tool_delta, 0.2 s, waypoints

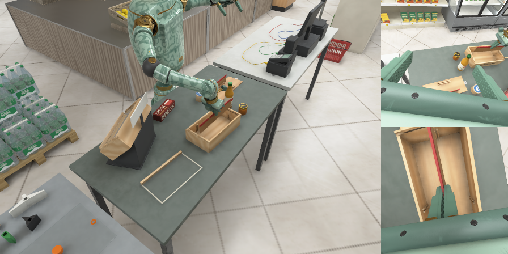R 120 870 1054, 22 94 25, 75 0 -66, 2. L 250 535 1621, 43 51 -75, -88 3 -48, 110. Base. Camera 1020, -1 68 74, 100 2 0

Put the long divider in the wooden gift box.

R491500526500500500498 B500500500
